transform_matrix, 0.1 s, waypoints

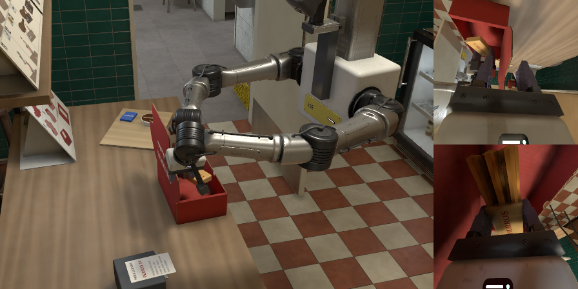R 600 25 119, 0 0 -100, -95 -30 0, 57. L 691 185 231, -6 -50 -86, 99 -12 0, 46. Base. Camera 1130 1274 1022, -38 -77 -51, -90 44 2
right matrix: 0.300 -0.954 -0.003 0.600 -0.954 -0.300 -0.003 0.025 0.002 0.004 -1.000 0.119; gripper: 0.057
left matrix: 0.102 0.993 -0.058 0.691 0.858 -0.117 -0.500 0.185 -0.504 0.002 -0.864 0.231; gripper: 0.046
base: 0.000 0.000 0.000

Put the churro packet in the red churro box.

right matrix: 0.297 -0.955 0.002 0.602 -0.955 -0.297 -0.006 0.030 0.006 0.000 -1.000 0.119; gripper: 0.051
left matrix: 0.101 0.993 -0.058 0.691 0.858 -0.117 -0.500 0.186 -0.504 0.001 -0.864 0.230
